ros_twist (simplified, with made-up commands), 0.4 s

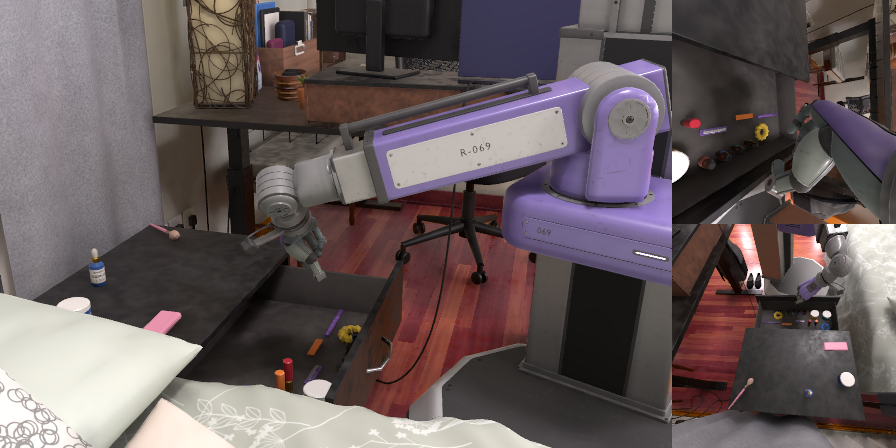R 203 -435 222, -33 38 -86, -56 -81 -14, 25, tips 16 17 107, 16 78 107, 6 37 87, -9 31 79, -18 33 71. Camera 1079 285 754, -74 -57 -36, -61 79 0

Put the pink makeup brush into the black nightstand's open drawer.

twist: {linear: {x: -0.030, y: -0.230, z: 0.057}, angular: {x: -0.12, y: 0.22, z: 0.92}}
gripper: {position: 0.011}
thumb: {thumb_x: 0.004, thumb_y: 0.015, thumb_z: -0.002}
index: {index_x: 0.005, index_y: -0.019, index_z: 0.001}
middle: {middle_x: 0.000, middle_y: 0.000, middle_z: 0.000}
ring: {ring_x: 0.000, ring_y: 0.000, ring_z: 0.000}
little: {little_x: 0.000, little_y: 0.000, little_z: 0.000}
